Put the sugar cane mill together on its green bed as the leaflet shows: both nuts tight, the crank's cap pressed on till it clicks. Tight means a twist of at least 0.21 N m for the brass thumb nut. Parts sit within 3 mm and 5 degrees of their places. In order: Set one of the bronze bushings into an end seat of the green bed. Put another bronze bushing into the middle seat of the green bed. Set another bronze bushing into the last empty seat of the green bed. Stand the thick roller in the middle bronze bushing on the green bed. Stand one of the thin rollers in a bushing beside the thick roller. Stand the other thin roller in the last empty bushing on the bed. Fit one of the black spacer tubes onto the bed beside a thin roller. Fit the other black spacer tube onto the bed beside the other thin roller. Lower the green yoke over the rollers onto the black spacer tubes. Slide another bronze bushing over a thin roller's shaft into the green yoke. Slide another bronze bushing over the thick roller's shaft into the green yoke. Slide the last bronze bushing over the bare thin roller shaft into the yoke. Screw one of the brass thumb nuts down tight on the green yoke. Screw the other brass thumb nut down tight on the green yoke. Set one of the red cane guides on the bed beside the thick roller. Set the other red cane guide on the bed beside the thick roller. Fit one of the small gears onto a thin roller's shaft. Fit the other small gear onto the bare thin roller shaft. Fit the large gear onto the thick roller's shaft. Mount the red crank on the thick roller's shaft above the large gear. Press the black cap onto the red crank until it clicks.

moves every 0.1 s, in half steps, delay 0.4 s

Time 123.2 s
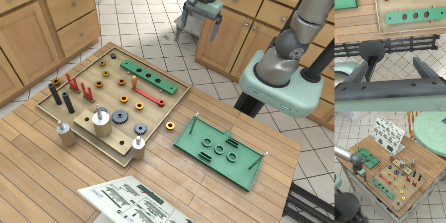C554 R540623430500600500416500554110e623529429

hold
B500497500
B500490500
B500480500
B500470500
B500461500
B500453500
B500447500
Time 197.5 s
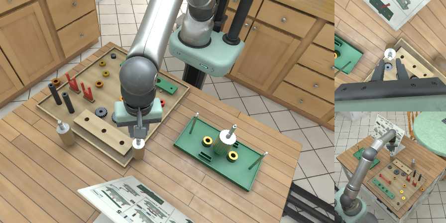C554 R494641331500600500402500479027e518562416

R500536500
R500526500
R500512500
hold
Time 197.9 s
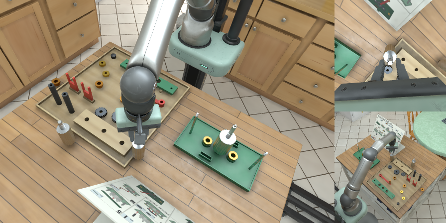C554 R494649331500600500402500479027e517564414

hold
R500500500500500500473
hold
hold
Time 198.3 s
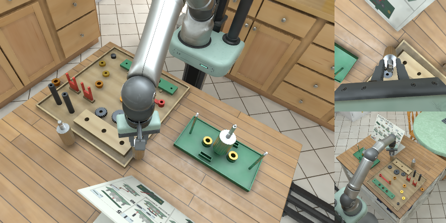C554 R494655331500600500402500479027e517566413

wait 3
R506468499
R515436499500496500500
R537410497498488500500
R559404500498478500500
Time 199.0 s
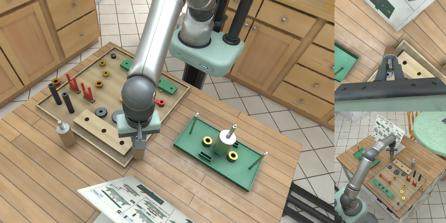C554 R494655331500600500402500479014e517566413

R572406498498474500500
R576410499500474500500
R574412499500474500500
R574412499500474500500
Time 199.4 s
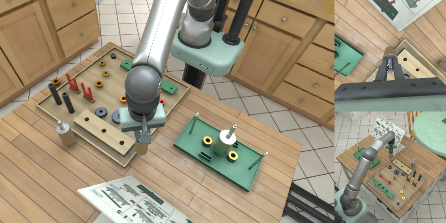C554 R498645331500600501403500475014e519562415

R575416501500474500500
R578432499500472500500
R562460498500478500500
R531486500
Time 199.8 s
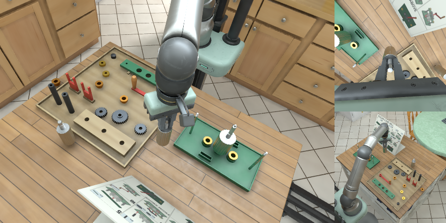C554 R514625331500600500410500456014e526555420

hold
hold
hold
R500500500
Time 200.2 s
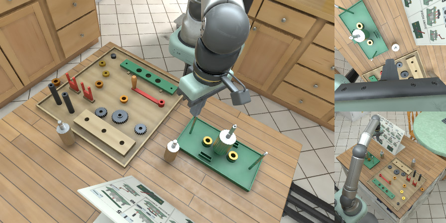C554 R530610331500600500420499440000e533552421

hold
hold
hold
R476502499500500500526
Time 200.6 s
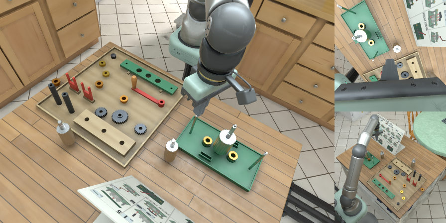C554 R530610331500600500420500440000e533552421

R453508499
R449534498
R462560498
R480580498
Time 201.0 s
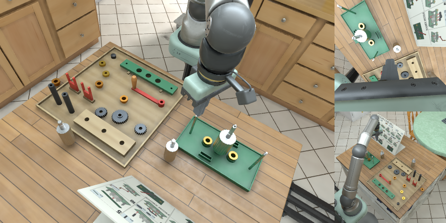C554 R530610331500600500420500439000e533552421

R492588498
R500582500
R500572500
R500556500
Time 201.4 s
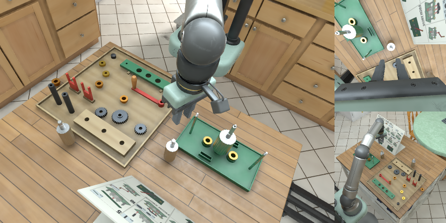C554 R520620330500600500420500440026e529553420

R500542500
R502522502
R500508500
R500500500
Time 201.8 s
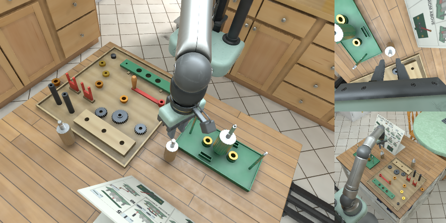C554 R520637330500600500420500440026e527556418

hold
R500502500
R500524500
R498548500
R500554500
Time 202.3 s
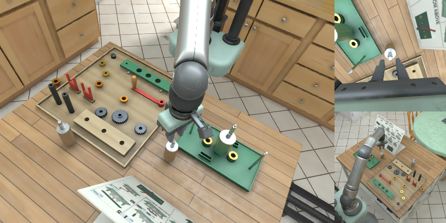C554 R520641330500600500420500440026e527557417

R500546500
R500534502
R498524502
R500512500
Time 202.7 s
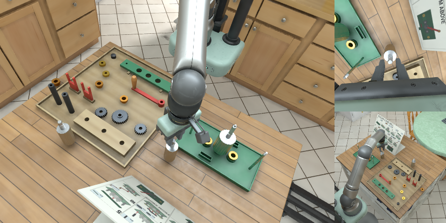C554 R520648330500600500420500440026e526559416

hold
hold
hold
R500500500500500500474
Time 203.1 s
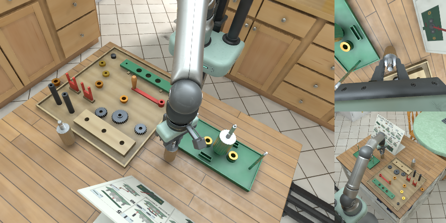C554 R520655331500600500420500440026e525561414

hold
hold
hold
hold
hold
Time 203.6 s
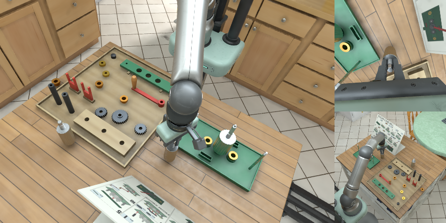C554 R520655330500600500420500440014e525561414

R504472501
R510444500500498500500
R531420498498494500500
R551410498500492500500
R564412499500490500500
R567416499498490500500
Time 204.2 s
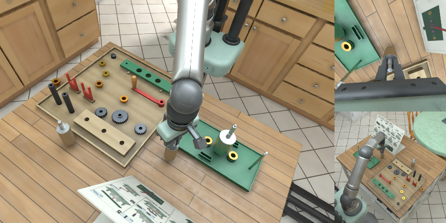C554 R520652331500600501420500440014e526561414

R567420499498490500500
R567420499500490500500
R567422499500490500500
R569426500498488500500
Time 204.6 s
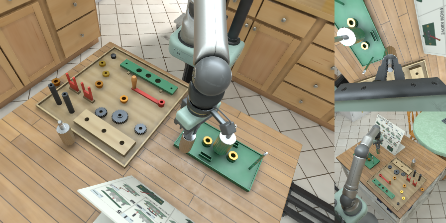C554 R532634330500600501425500434014e531555418

R580442500498486500500
R592462500500486500500
R598482499500486500500
R596496499500486500500
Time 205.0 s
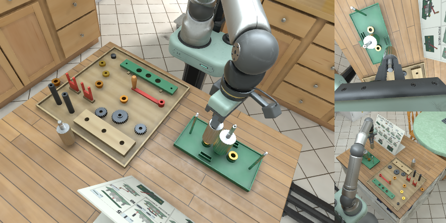C554 R547618330500600500430500429014e537552420

R584522501500486500500
R567548499500490500500
R536572501500494500500
R510586502
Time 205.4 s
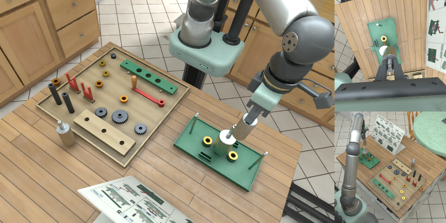C554 R567612330500600500438500421014e545552418

R498588502
R498578502
R500560502
R498544502
